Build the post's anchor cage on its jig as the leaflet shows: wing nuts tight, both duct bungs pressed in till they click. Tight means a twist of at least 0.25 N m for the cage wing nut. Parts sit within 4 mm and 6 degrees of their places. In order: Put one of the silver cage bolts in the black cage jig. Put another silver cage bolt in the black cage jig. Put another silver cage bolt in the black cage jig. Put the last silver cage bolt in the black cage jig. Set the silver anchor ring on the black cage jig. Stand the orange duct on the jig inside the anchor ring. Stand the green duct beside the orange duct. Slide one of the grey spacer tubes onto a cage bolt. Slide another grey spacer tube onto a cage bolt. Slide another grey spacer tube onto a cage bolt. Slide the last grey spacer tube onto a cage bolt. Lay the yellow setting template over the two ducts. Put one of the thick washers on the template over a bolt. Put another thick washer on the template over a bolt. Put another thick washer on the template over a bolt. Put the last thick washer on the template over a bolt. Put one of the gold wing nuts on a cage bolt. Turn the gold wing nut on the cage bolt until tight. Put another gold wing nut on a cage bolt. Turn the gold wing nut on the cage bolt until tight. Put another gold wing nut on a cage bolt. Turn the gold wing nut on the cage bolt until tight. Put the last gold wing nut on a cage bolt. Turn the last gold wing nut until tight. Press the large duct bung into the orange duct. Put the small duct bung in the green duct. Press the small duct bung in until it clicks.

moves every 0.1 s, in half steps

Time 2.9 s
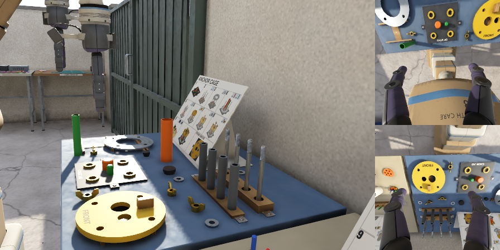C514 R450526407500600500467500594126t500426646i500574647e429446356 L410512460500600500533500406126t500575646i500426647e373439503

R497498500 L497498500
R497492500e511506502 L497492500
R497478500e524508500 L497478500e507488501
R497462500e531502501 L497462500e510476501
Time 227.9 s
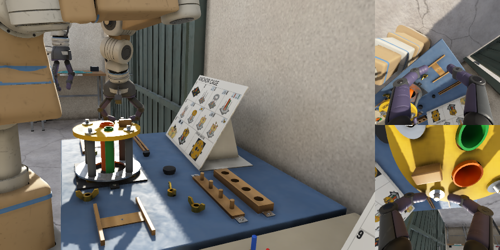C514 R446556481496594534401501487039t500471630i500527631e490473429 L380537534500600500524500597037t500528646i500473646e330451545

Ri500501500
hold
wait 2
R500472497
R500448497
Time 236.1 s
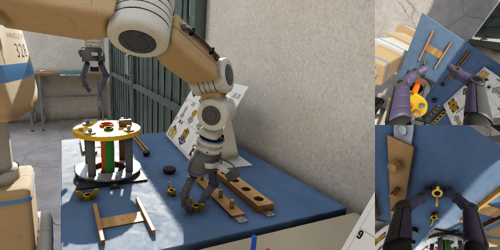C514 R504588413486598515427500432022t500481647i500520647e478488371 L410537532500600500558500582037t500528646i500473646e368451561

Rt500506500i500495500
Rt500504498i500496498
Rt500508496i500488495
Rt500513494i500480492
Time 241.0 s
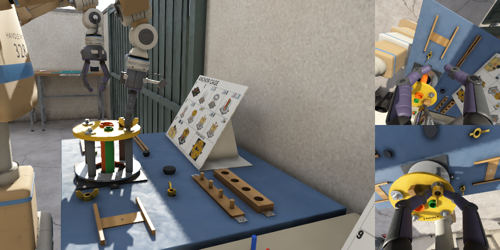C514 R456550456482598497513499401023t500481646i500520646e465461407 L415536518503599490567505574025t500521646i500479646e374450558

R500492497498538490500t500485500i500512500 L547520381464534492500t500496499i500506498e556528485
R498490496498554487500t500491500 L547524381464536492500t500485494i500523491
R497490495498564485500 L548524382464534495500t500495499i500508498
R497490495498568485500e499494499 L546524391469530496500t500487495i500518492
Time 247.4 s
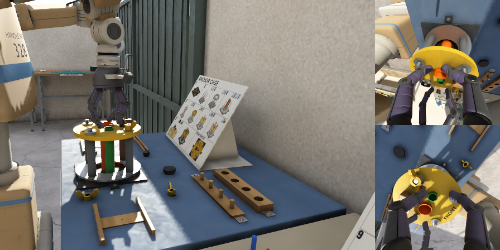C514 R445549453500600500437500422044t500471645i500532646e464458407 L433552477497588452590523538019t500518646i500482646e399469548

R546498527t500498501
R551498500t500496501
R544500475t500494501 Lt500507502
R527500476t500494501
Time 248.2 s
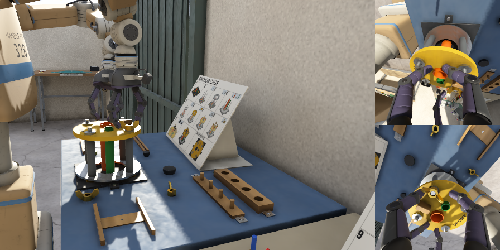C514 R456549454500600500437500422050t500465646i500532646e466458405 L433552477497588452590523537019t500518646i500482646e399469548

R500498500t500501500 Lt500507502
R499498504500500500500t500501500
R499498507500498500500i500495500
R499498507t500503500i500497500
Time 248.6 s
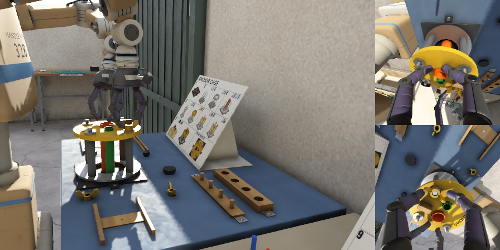C514 R456549455500600500438500422044t500465646i500526646e465458406 L433552477497588452590523538018t500518646i500482646e399469548

R498498506500502500500t500507499i500492498
R498498506500510500500t500505500i500499500
R497498503501534499500t500505500
R499498499501558499500t500504500i500502501
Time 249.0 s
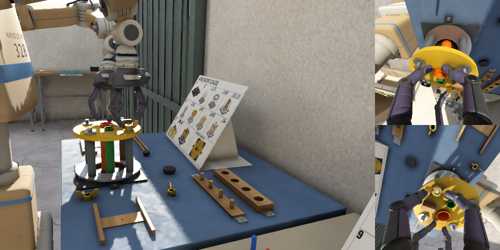C514 R456549456500600500425500434035t500472646i500523646e465459407 L433552477497588452590523537019t500518646i500482646e399469548

R500498497500578500500t500501500i500499500e500500500
R499498499500592500500t500505499i500491498
R497496497500594500500t500509498i500485496e496494502
R497498497500590500500t500509497
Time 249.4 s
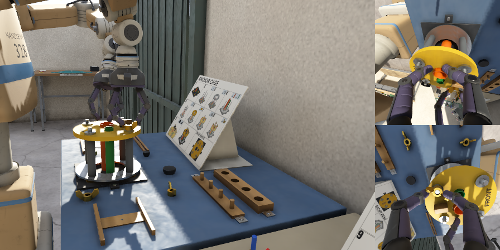C514 R456549456500600500400500493024t500476645i500517645e465459407 L433552477497588452590523537018t500518646i500482646e399469548

R499498499500572500500t500505499i500497499e501500499
R499498499500556500500t500502500i500503501
R499496499500546500500 Lt500507502
R499498499500542500500e497494500
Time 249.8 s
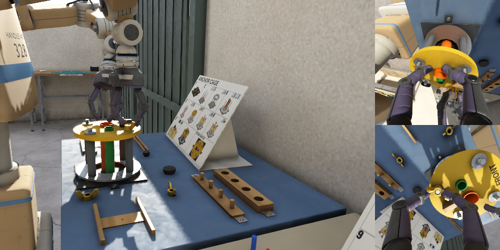C514 R456549456500600500405500533024t500477645i500518645e465460407 L433552477497588452590523538019t500518646i500482646e399469548

R499498499500540500500
R497498497501540499500t500501500i500501500
R497498497501538499500t500499500i500502500
R499498499500534500500
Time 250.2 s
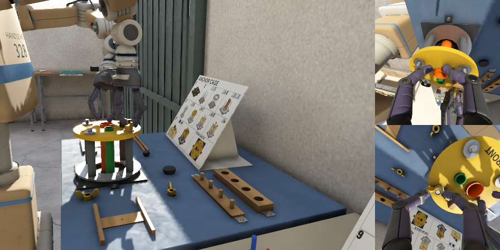C514 R456549456501600500418500558025t500477646i500519645e465459407 L433552477497588452590523537019t500518645i500482646e399469548

R499498499500522500500i500503501
hold
hold
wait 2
R497498500 Lt500507503
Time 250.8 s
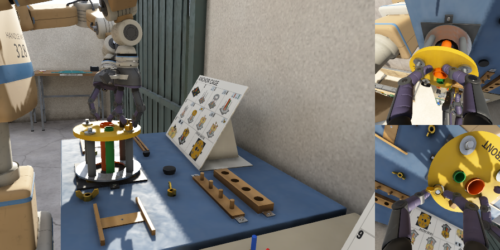C514 R456549456501600500422500562027t500476646i500520646e465460407 L433552477497588452590523537019t500518645i500482646e399469548

hold
hold
hold
R499498499500524500500e496490502
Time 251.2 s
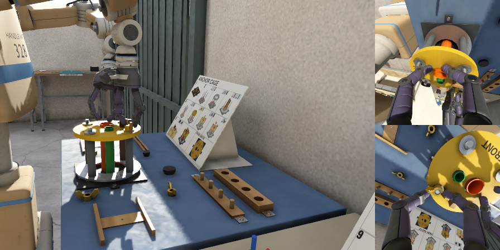C514 R456549456500600500423500564027t500476646i500520646e465460407 L433552477497588452590523538019t500518646i500482646e399469548

R499498499500542500500
R499498499500532500500
R499498499i500502500e499500501
Re497496500
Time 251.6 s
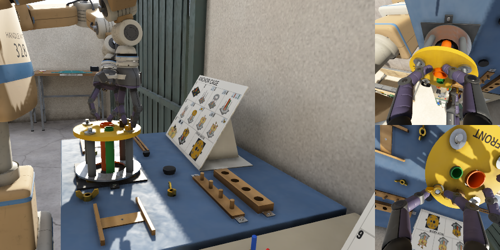C514 R456549456500600500436500576028t500476646i500521646e464459407 L433552477497588452590523538019t500518646i500482646e399469548

hold
Lt500507502
R499498499500506500500
R499498499500522500500
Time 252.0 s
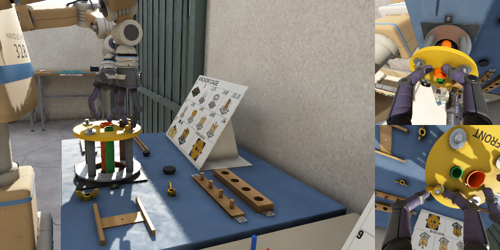C514 R456549456500600500438500578028t500476646i500521646e464458407 L433552477497588452590523538019t500518646i500482646e399469548

R499498499500536500500
R499498499500530500500
Lt500506502
hold
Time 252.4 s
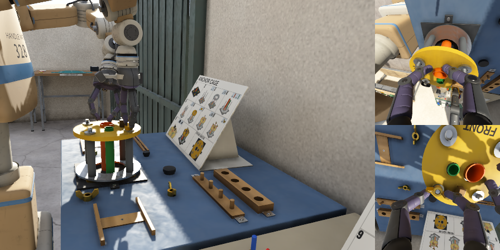C514 R456549456500600500450501587029t500476646i500521646e465459407 L433552477497588452590523538019t500518646i500482646e399469548

Rt500501500i500499500
R499498499500506500500
R499498499500522500500e500498500
R499498499501536499500e497490500
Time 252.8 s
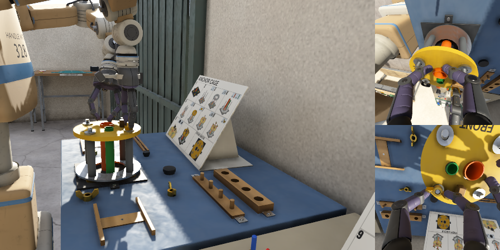C514 R456549456500600500458500591029t500476646i500521646e464459407 L433552477497588452590523538019t500518646i500482646e399469548

R499498499501528499500i500501500
R499498499500514500500
Rt500501500
hold
R499498499500506500500
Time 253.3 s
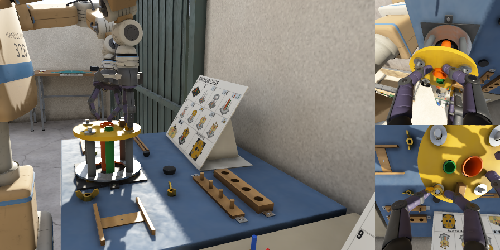C514 R456549456500600500466501594029t500475646i500522646e464458407 L433552477497588452590523538019t500518646i500482646e399469548

R499498499500518500500
R499498499501532499500
R499498499501526499500
hold
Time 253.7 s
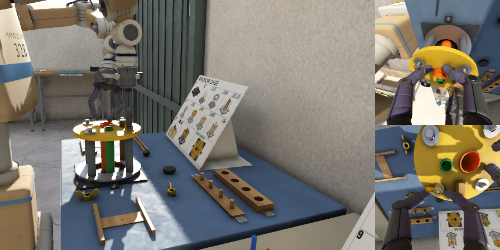C514 R456549456501600500479500598030t500475646i500522646e464459407 L433552477497588452590523538019t500518646i500482646e399469548

Ri500499500
Lt500505502
R499498499501506501500
R499498499501522501500
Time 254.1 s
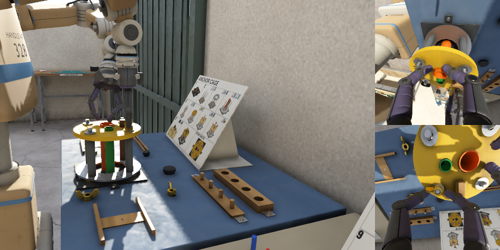C514 R456549456500600500481500598030t500475646i500522646e465459407 L433552477497588452590523538019t500518646i500482646e399469548

R499498499500534500500
R499498499500528500500i500500501 Lt500505503
R499498499500514500500
hold
Lt500505502
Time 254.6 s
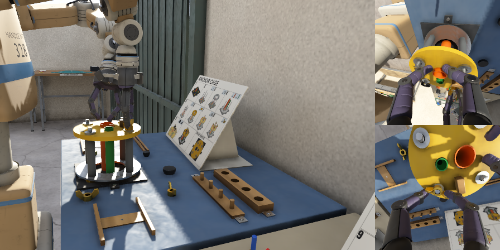C514 R456549456500600500494500600031t500474646i500522646e465460407 L433552477497588453590523538019t500518646i500482646e399469548

R499498499500502500500
R499498499500478500500i500501500e496492502
R499498499500456500500
R497498497500466500500
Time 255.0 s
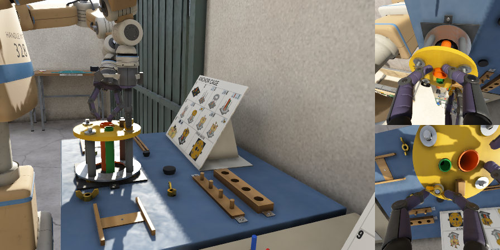C514 R456549456500600500476500597030t500475646i500522647e464459407 L433552477497588452590523538018t500518646i500482646e399469548

hold
R500498497t500499500i500501500
R500498497500500500500
Ri500501500 Lt500506501
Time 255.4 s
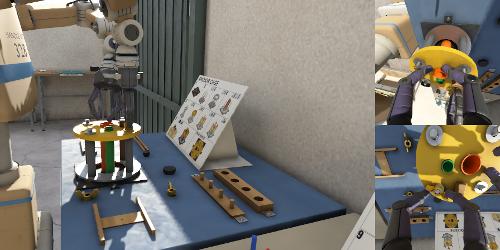C514 R456549456500600500471500596031t500475646i500523647e464458407 L433552477497588452590523538018t500518646i500482646e399469548

hold
R499494499 L494504498
R499478499 L493484499
R498460496 L492466503503498503500
R498452487500496500500 L485462516510494501500t500499500
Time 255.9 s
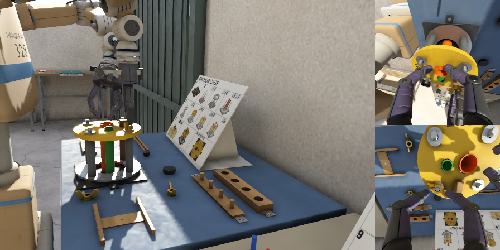C514 R456545456500600500471500596032t500475646i500524647e464456406 L432549478497588453589524538024t500523647i500482646e398467548

R503454476501488499500 L474476533519490503500t500496499
R511466451500476500500 L457500555532482507500e486464501
R517476427500466500500 L448528571545476510500e498466490
R522484405500452500500 L448556571553470515500t500499500
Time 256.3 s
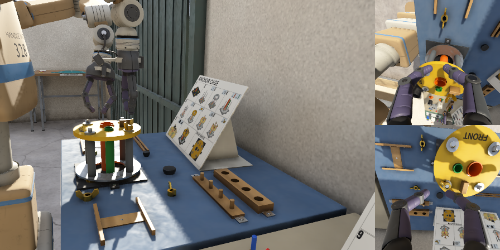C514 R459538447500600501456500590032t500475646i500524647e466450396 L424549489498596473583517554020t500519646i500482646e395460548

R527490391500438500500e519480400 L453580565558466519500
R528494386497432500500 L467596546554470521500
R527496385497430500500 L479598527547474520500
R527496385497428500500 L488580513534482516500
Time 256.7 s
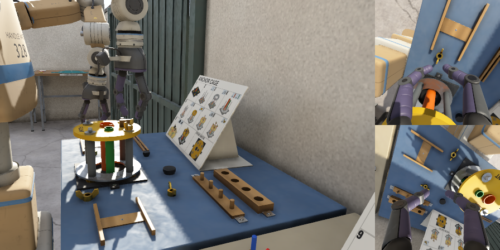C514 R465536424500600501419500559032t500475646i500524647e470447373 L417568501485599508567504574020t500519646i500482646e409467534

R526498386497430500500 L493554505519488509500
R523498398497442500500 L494528500509494502500
R520498411499452499500e485510415 L496512502
R513498437499468499500e485506441
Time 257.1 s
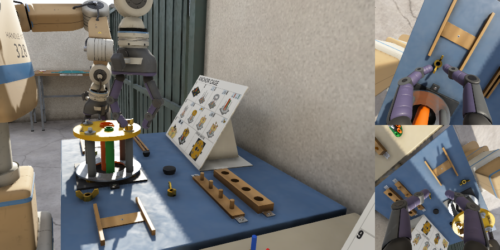C514 R471537401500600501402500519032t500475646i500524647e468449350 L416576502480597516562500578020t500519646i500482646e413474528

R507498458497482500500 L497498500500500500500
R504498480497492500500
R501498493500496500500
hold
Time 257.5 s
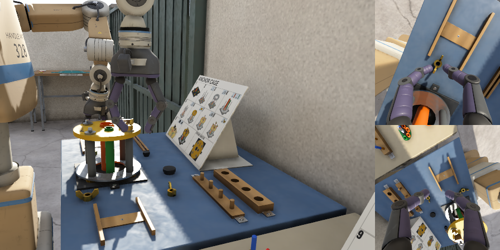C514 R472537395500600501400500509032t500475646i500524647e466450344 L416576502480597516562500578020t500519646i500482646e413474528

hold
hold
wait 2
R495496503 L497498503
hold
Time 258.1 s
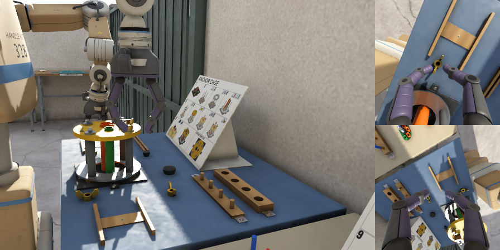C514 R472537395500600501400500509032t500475646i500524647e466450344 L416576502480597516562500578020t500519646i500482646e413474528

hold
hold
Lt500506500i500494500
Lt500508500i500492500
hold
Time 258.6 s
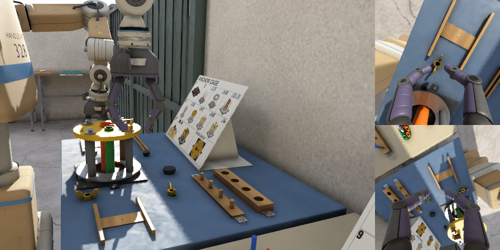C514 R472537395500600501400500509032t500475646i500524647e466450344 L416576502480597516562500578029t500524646i500478646e413474528

hold
hold
hold
L496502502
L496516502500498500500
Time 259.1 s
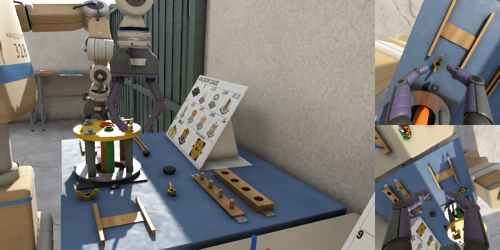C514 R472537395500600501400500509032t500475646i500524647e466450344 L416577502480597516562500578035t500527646i500474646e413474528

L496532504500496500500
L497540503500496500500
L496540502
L497530500
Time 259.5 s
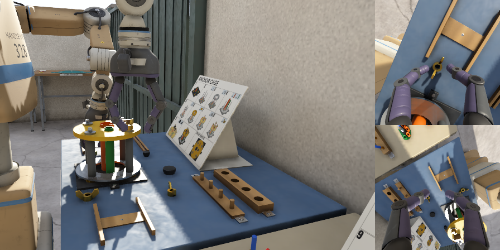C514 R472537396500600501400500509032t500475646i500524647e466450344 L416585502479596516560500580035t500527646i500474646e414481527

L497520500
L497508500
L499502501
L499500501
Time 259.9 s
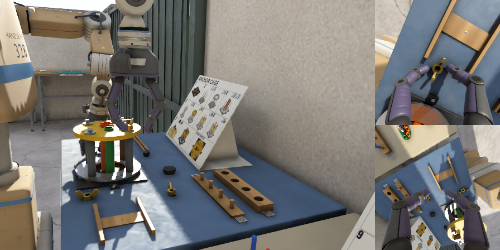C514 R472537395500600501400500509032t500475646i500524647e466450344 L416588502479597516561500580035t500527646i500474646e414483527

hold
hold
hold
Lt500494500i500505500
hold
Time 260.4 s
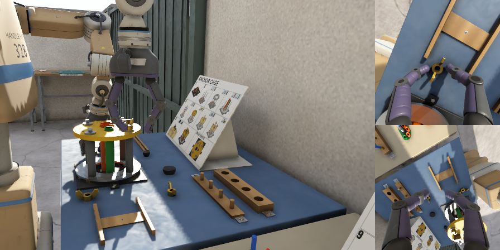C514 R472537395500600501400500509032t500475646i500524647e466450344 L416588502479597516561500580031t500524646i500476646e414483527

Lt500494500
Lt500494500i500505500
Lt500494500i500504500
Lt500494500i500504500
